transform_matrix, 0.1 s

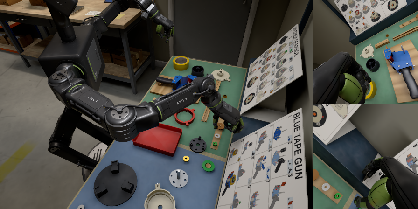R 642 -319 148, -2 -6 -100, 96 -28 0, 56, tips 15 11 125, 24 82 126, 6 82 125, -10 40 66, -21 39 60. L 444 216 258, 0 0 -100, -98 18 0, 0, tips 21 -44 80, 17 -48 124, 6 -43 75, -10 -40 66, -22 -39 60. Base. Camera 403 -824 799, -3 71 -70, 100 -3 -7
right matrix: 0.284 0.959 -0.020 0.642 0.957 -0.284 -0.058 -0.319 -0.061 -0.003 -0.998 0.148; gripper: 0.056; thumb: 0.015 0.011 0.125; index: 0.024 0.082 0.126; middle: 0.006 0.082 0.125; ring: -0.010 0.040 0.066; little: -0.021 0.039 0.060
left matrix: -0.180 -0.984 0.001 0.444 -0.984 0.180 0.000 0.216 0.000 -0.001 -1.000 0.258; gripper: 0.000; thumb: 0.021 -0.044 0.080; index: 0.017 -0.048 0.124; middle: 0.006 -0.043 0.075; ring: -0.010 -0.040 0.066; little: -0.022 -0.039 0.060
base: 0.000 0.000 0.000

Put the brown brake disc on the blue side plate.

right matrix: 0.276 0.961 -0.010 0.665 0.961 -0.276 -0.033 -0.281 -0.034 0.000 -0.999 0.139; index: 0.024 0.083 0.126; little: -0.021 0.039 0.059
left matrix: -0.180 -0.984 0.001 0.444 -0.984 0.180 -0.001 0.217 0.001 -0.001 -1.000 0.258; index: 0.018 -0.048 0.124; ring: -0.010 -0.040 0.067
